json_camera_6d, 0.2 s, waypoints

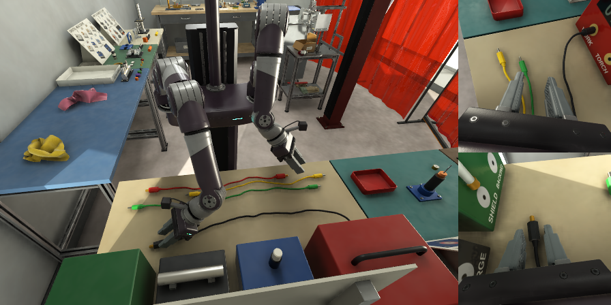R -200 264 661, -70 64 31, -30 -66 69, 31. L 250 46 756, 64 70 32, -34 64 -69, 36. Base. Camera 1538, 0 -73 -68
{"right": {"position": [-0.200, 0.264, 0.661], "rotation": [-0.651, -0.391, -0.650, -0.296, -0.659, 0.692], "gripper": 0.031}, "left": {"position": [0.250, 0.046, 0.756], "rotation": [0.686, -0.331, -0.649, -0.344, 0.637, -0.689], "gripper": 0.036}, "base": [0.000, 0.000, 0.000]}

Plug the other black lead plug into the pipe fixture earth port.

{"right": {"position": [-0.209, 0.275, 0.665], "rotation": [-0.649, -0.397, -0.648, -0.291, -0.658, 0.694], "gripper": 0.031}, "left": {"position": [0.250, 0.046, 0.756], "rotation": [0.686, -0.331, -0.648, -0.344, 0.638, -0.689], "gripper": 0.036}, "base": [0.000, 0.000, 0.000]}
